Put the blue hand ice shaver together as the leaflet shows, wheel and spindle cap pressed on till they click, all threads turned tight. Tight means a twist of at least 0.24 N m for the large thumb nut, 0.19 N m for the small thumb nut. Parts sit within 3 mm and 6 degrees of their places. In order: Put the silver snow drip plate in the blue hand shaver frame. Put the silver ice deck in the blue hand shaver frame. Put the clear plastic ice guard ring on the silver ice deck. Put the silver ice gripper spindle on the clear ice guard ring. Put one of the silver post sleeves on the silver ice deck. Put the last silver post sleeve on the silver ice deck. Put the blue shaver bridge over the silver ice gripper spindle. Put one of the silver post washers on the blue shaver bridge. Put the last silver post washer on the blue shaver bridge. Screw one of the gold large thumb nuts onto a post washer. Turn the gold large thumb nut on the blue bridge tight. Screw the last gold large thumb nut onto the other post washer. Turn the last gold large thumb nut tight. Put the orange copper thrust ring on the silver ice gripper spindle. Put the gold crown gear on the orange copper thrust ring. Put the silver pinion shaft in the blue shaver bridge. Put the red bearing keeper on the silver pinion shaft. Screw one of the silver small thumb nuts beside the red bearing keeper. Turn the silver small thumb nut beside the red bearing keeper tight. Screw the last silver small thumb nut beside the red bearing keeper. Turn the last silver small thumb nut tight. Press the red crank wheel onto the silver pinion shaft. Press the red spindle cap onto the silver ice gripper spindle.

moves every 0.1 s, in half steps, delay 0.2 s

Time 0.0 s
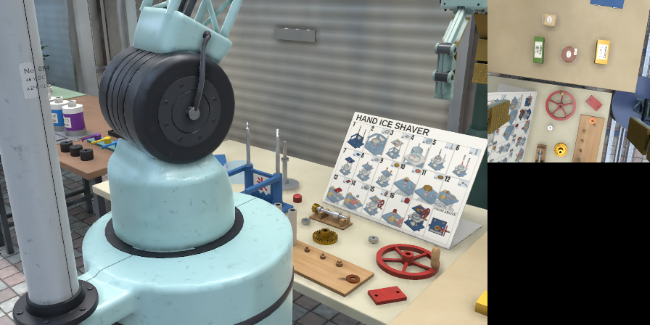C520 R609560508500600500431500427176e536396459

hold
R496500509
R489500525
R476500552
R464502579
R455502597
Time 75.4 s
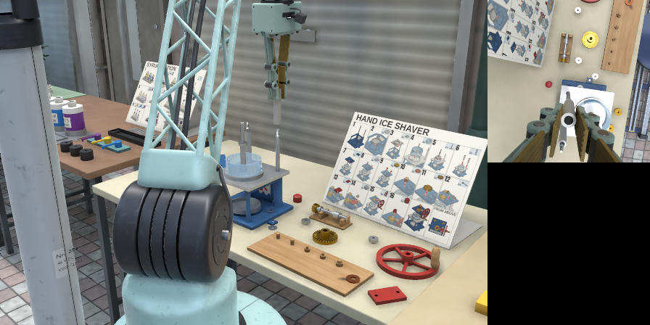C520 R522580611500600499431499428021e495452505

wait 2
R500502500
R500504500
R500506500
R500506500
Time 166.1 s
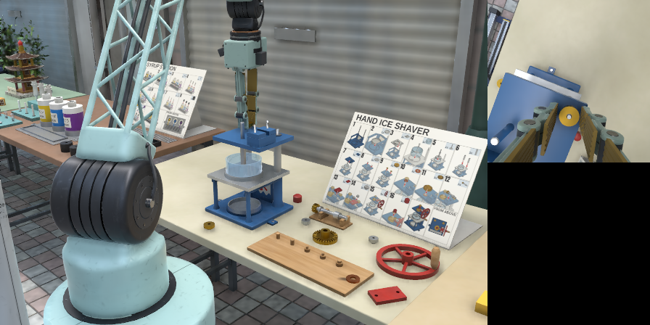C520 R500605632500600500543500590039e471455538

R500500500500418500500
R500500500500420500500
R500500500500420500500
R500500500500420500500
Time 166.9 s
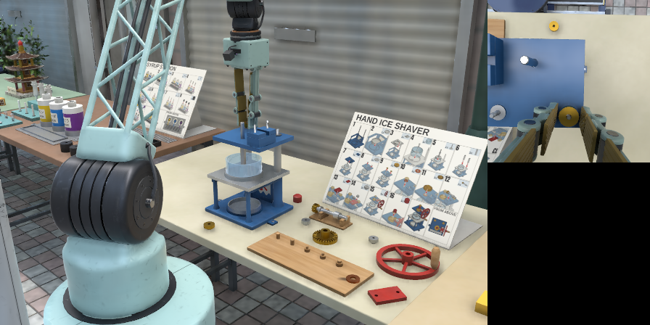C520 R500605632499600500431500572039e471455538

R500500500500418500500
R500500500500416500500
R500500500500416500500
R500500502500416500500
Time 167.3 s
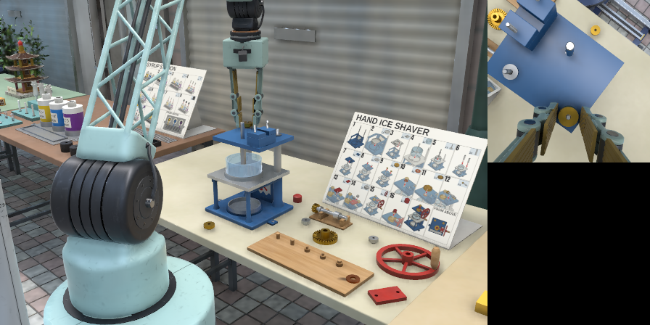C520 R500605632500600500402500519039e471455538

R500500500500416500500
R500500500500418500500
R500500500502418500500
R500500500502416500500
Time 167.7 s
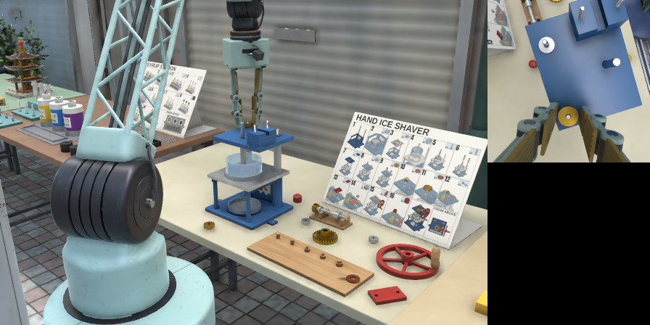C520 R500605632500600499410500457039e471455539

R502500500500416500500
R500500500500418500500
R500500500500422500482
R500498498500448500500
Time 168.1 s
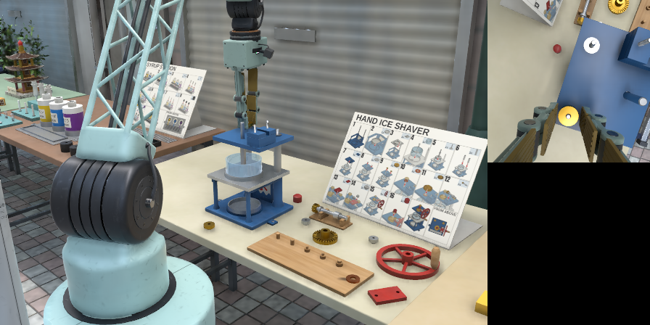C520 R500606632500600500459500409039e471455538

R500500500500480500500
R500502500
hold
hold
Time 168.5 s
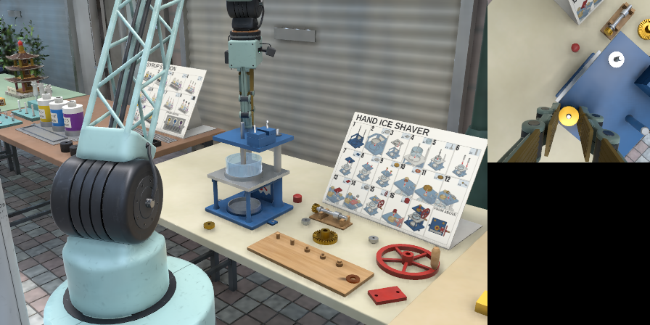C520 R500605632500600500481500402031e471455538

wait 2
R500500500500534500500
R500500500500568500500
R500500500500584500500
R500500500500584500500
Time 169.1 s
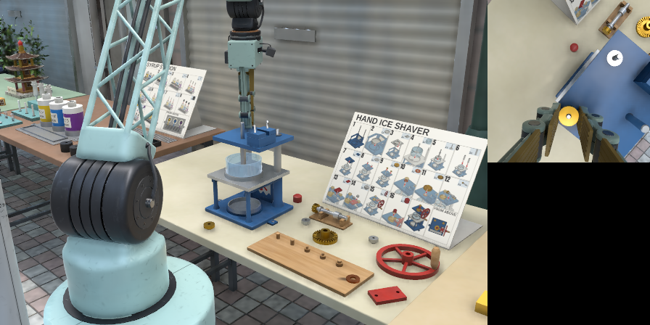C520 R500605632500600500472500404030e470455538

R500500500500582500500
R500500498500582500500
R500500498500582500500
R500500498500582502500
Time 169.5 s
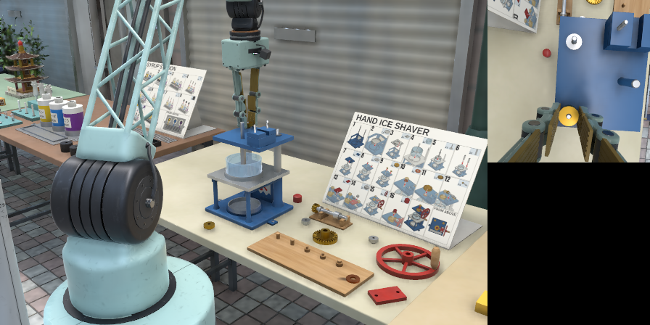C520 R500605632500600500421500438030e470455538

R500500500500584502500
R500500500498580500500
R500500500498560500500
R500500500500538500500
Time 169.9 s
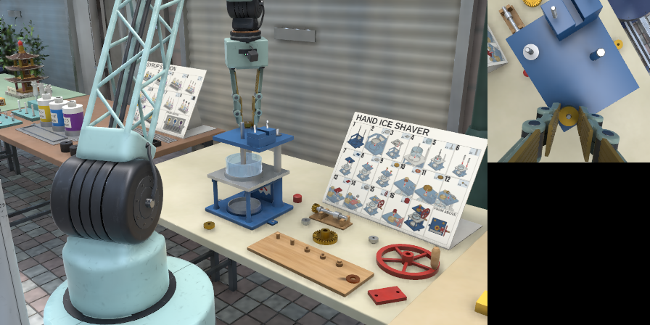C520 R500605632500600501400500496030e471455538

R500498500502528500500
R500498500500528500500
R500498500500528500500
R500498500500530500500
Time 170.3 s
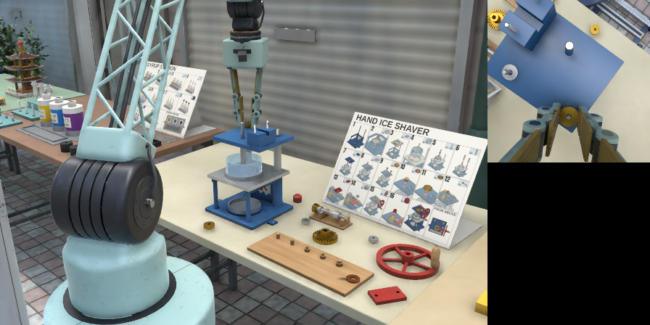C520 R500606632500600500405500530029e471455538

R500498500500550500500
R500498500500572500500
R500498500500582500500
R500498500500584500500
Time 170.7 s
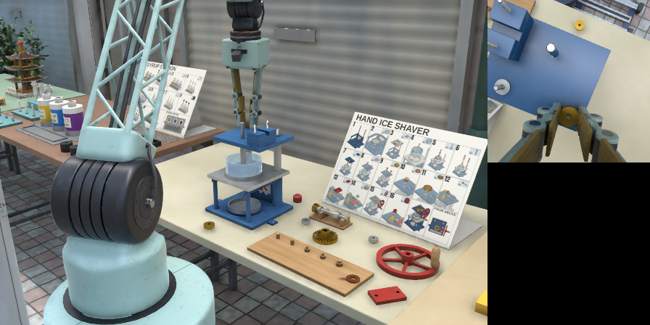C520 R500606632500600500416500555029e471455538

R500498500500584500500
R500500500500490500500
hold
hold
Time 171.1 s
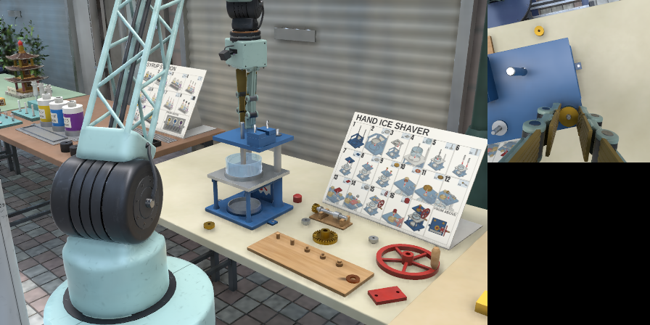C520 R500606632500600500462500593029e471455538

hold
hold
R500500500500526500500
R500500500500554500500
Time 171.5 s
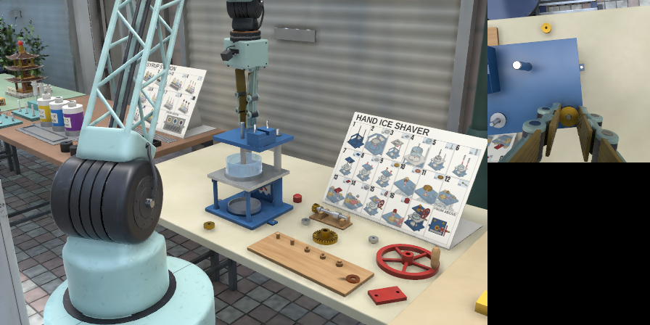C520 R500606632500600500445500584029e471455538

R500500500500568500500
R500500500500568500500
R500500500500570500500
R500500500500570500500
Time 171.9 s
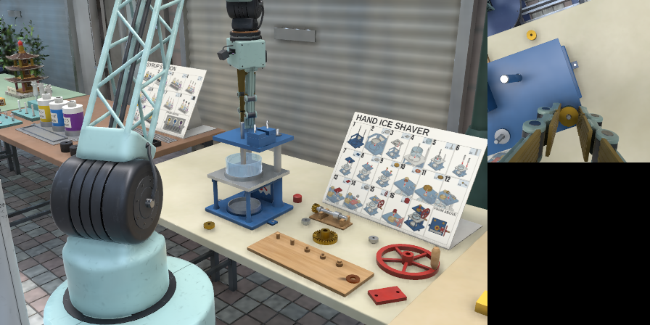C520 R500606632500600500473500596029e471455538

R500500500500570500500
R500500500500566500500
R500500500500542500500
hold
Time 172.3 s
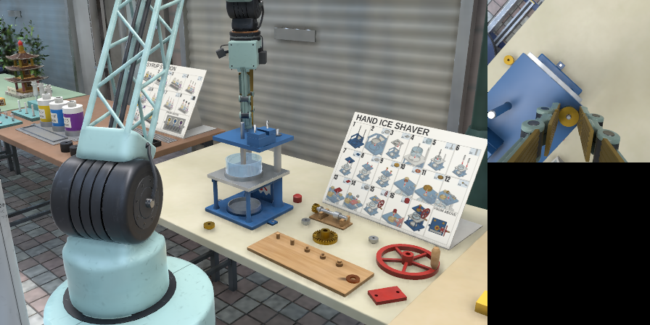C520 R500606632500600500528500596031e471455538

hold
hold
R500498500500500500514
hold
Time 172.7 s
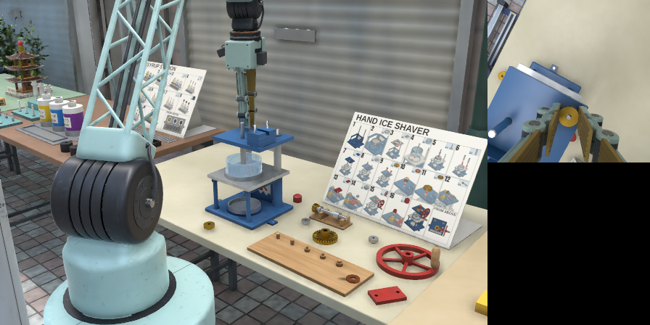C520 R500606632500600500540500592030e471455538

hold
hold
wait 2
R500484500
R500466498500500500506
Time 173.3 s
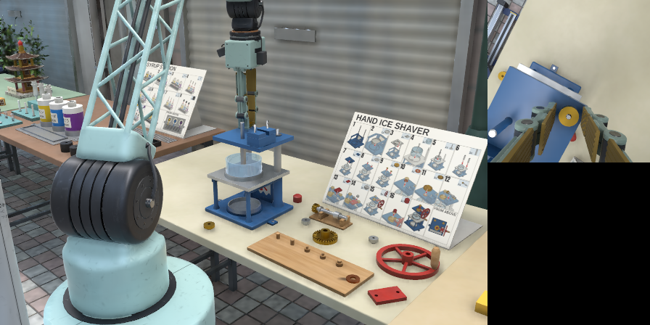C520 R500605632500600500540500592044e470455538

R496446493500498500500
R493438487500496500500
R487440476500490500500
R480450463498484500500
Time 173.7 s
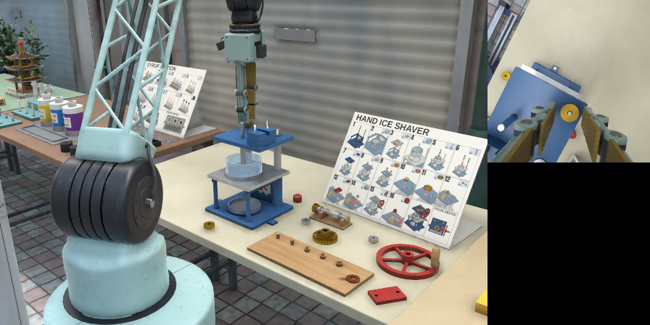C520 R500599631500600500540500592049e469453535

R469462447498468500500
R459470431498452500500
R458484425498442500500
R459500429498436500500
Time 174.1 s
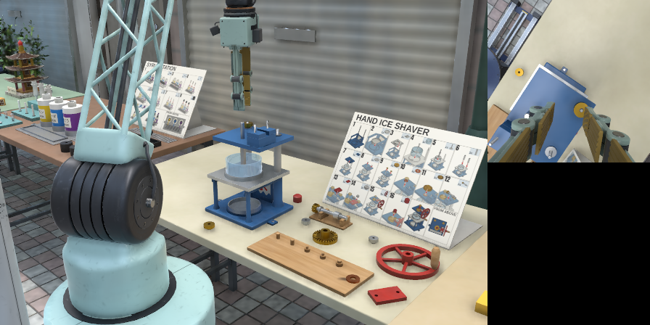C520 R496588624500600501527499596050e465446525

R459520429496430501500
R458536427496426501500
R461548431496424501500
R461550433496424503500
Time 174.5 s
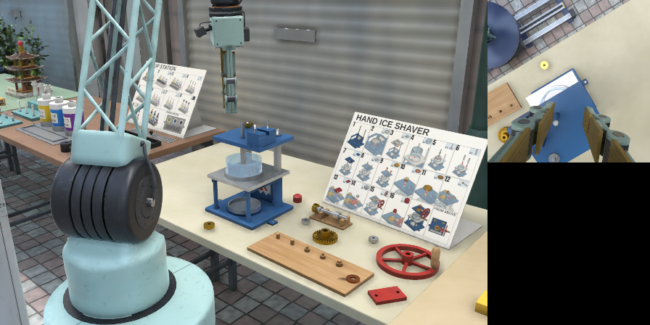C520 R487588608501600501480499598050e460439512

R462552434496426503500
R464552438498428500500
R468550445498432500500
R474552454498438500500
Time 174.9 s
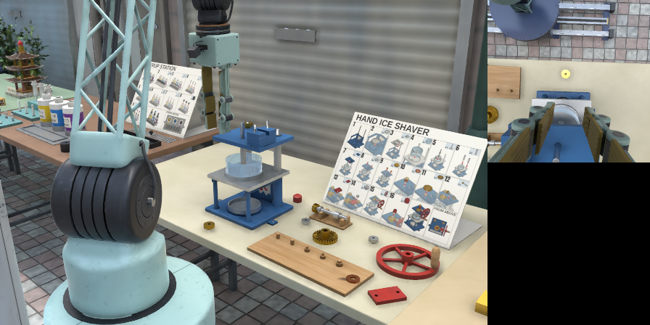C520 R479599594500600501430500572050e457436507

R480560465498440502500
R484566475498440502500
R491576486498436500500
R495584495498432500500
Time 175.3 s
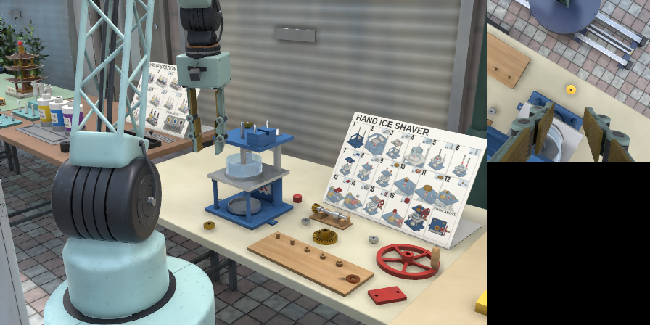C520 R473610584500600501405500531050e455437508

R500590498500428500500
R502592500502426500500
R500596500502434500500
R500598500502444500500
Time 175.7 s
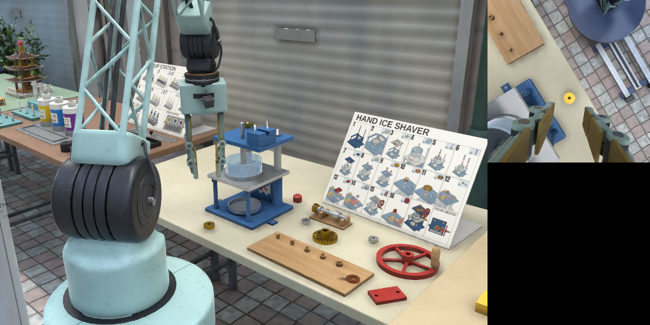C520 R472628582500600499402500481050e458443521

R500586500502464500500
R500566498502480500500
R500542500
R500526500
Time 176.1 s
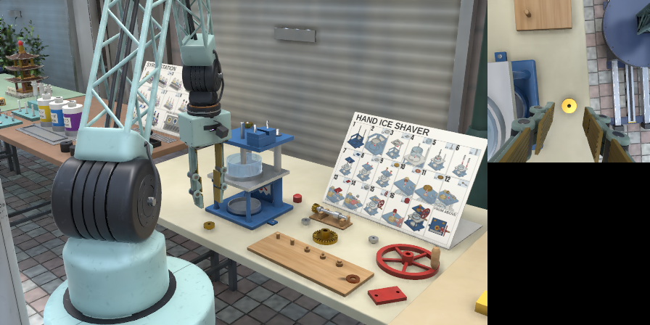C520 R472648582500600499418499443050e462454539

R500512500
R500504500
R500500500500500500500
hold
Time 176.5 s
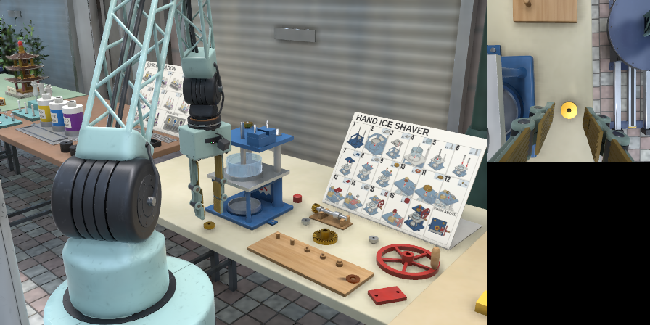C520 R472655582500600500420500440050e463459545

R500502500
R498514500
R498530500
R498540500
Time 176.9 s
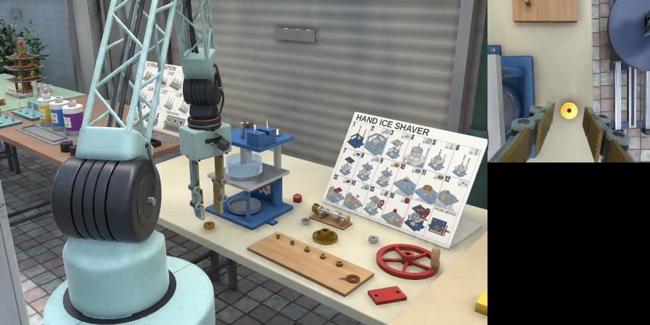C520 R472655581500600500420500440050e463459545

R498542500
R498532500
R500520500
R500508500
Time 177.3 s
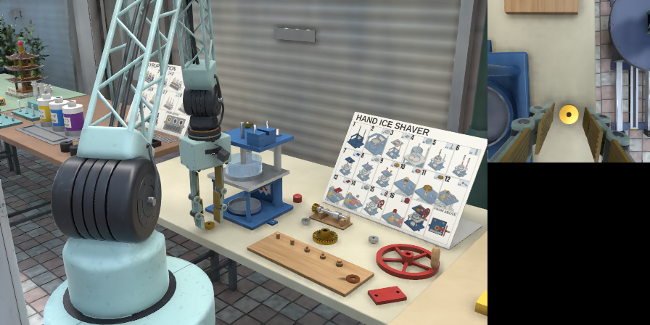C520 R471664582500600500420500440050e465464551

hold
hold
R500500500500500500460
R500500500500500500460
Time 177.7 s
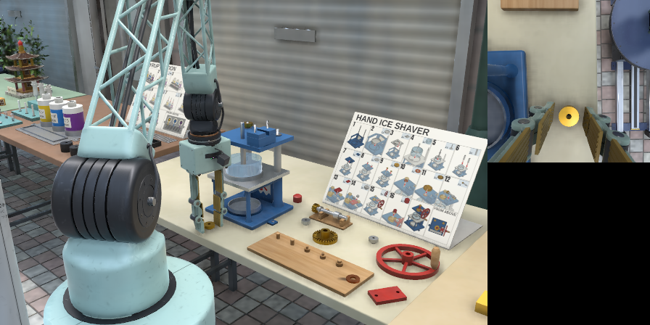C520 R471666582500600500420500440050e465466554

R500500500500500500460
hold
R502500500500500500462
hold
hold
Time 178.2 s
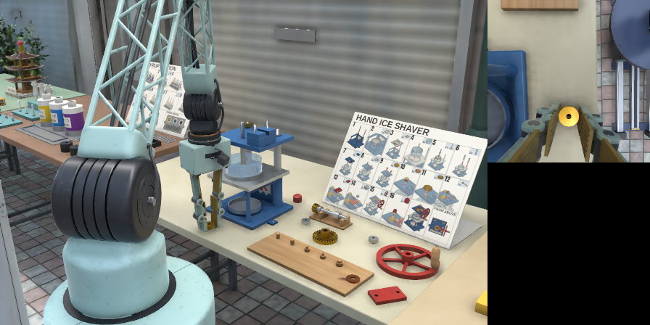C520 R471666582500600500420500440029e465466554

hold
R498488500
R498472500
R500442498500496500500
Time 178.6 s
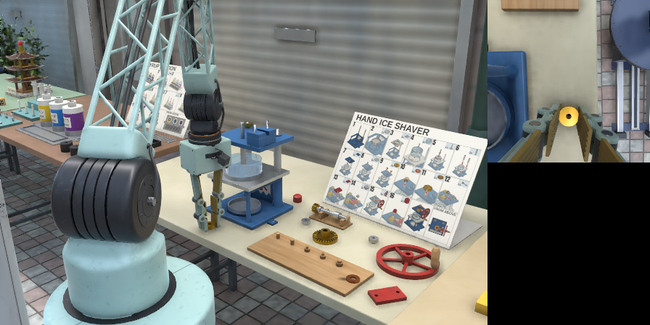C520 R471665582500600500420500440029e465466554

R502416500500490500500
R500392500498478500500
R500384502498464500500
R502386502498450500500
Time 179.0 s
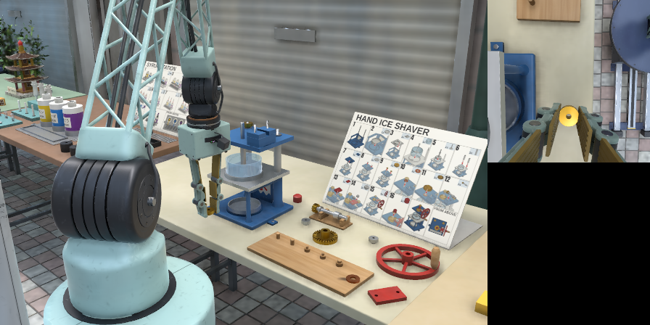C520 R471651582500600501423501436029e463458544

R507394503498444500500
R514402507498442500500
R523404514498442500500
R535404519498440500500
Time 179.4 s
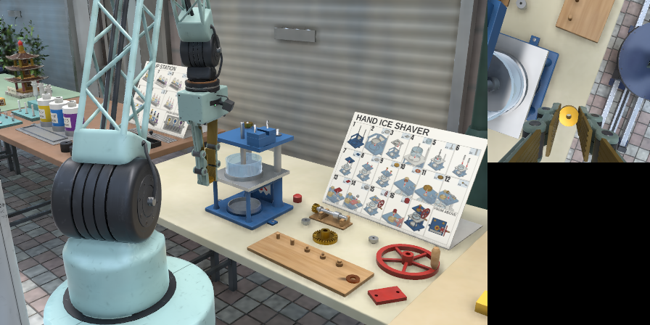C520 R472628582500600501451501413029e459444523

R544404525498438500500
R551406528498438498500
R551408528498438498500
R549420527500444498500
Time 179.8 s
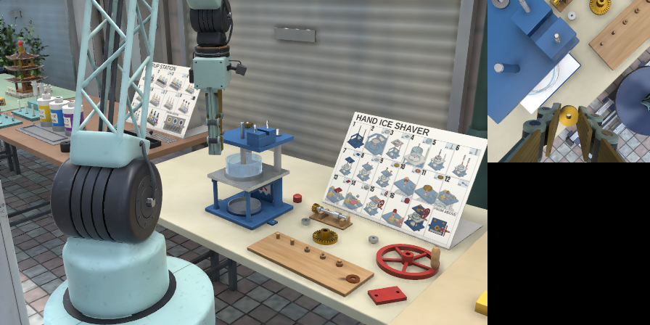C520 R480607586499600501494501400029e458437508

R546436525500452498500
R549452527500458498500
R555466529500460498500
R565480535500456498500
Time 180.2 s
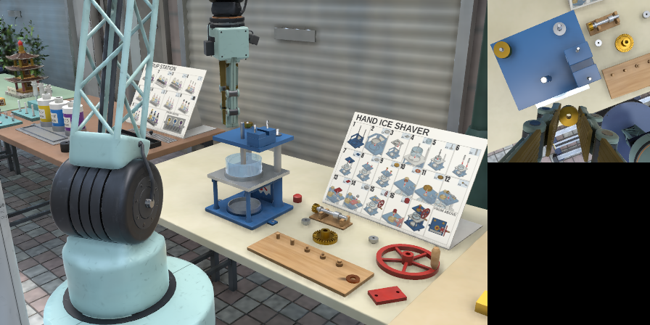C520 R490591591499600500532500405029e460435502

R574492540500454498500
R581496544500454498500
R585500545502458498500
R576506541504470497500
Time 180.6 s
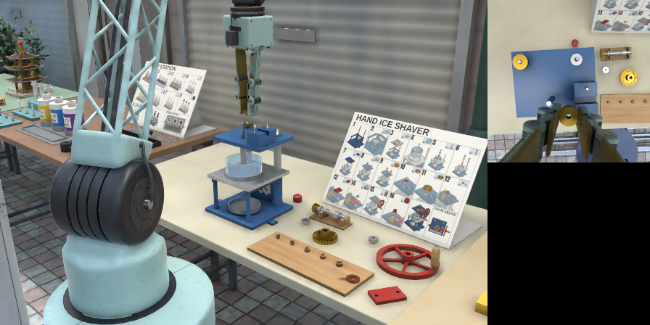C520 R503587599499600499561500421029e465437507

R560514532504482497500
R539526520503490495500
R523538514
R511536506502498498500
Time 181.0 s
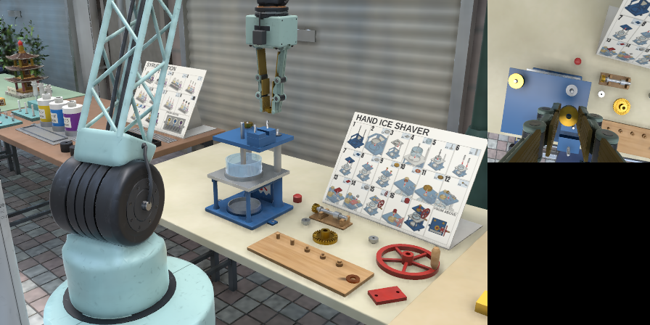C520 R518588607498600499576501435029e474443515

R505526503
R500512500
hold
hold
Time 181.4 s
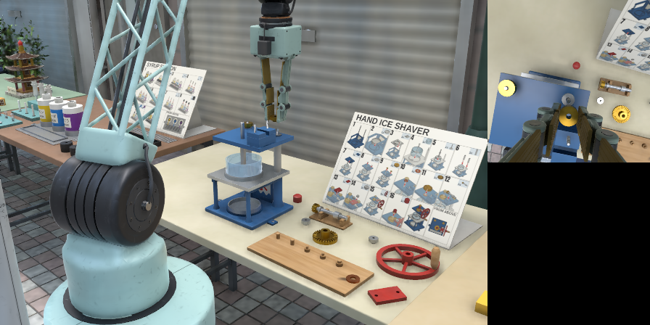C520 R520595608499600500577500436029e477446520

hold
R506510511
R512522518
R510528518
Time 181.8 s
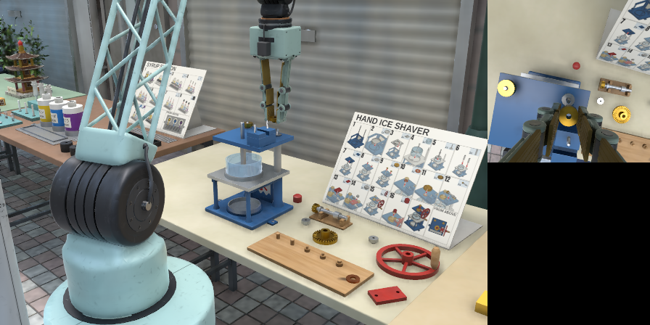C520 R520595608500600500577500436029e477446519

R506522511
R503510504
hold
hold
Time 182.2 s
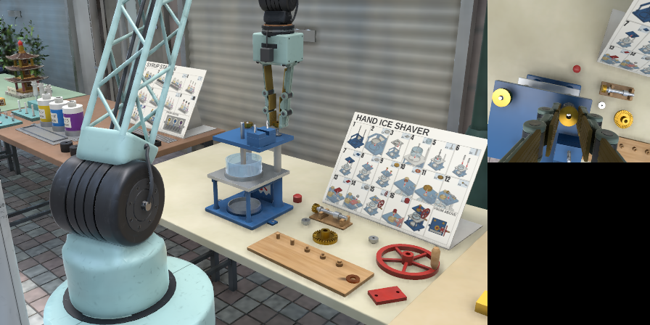C520 R522600611499600499577500436029e480449524

hold
hold
R500502500
R500504500
R500506500
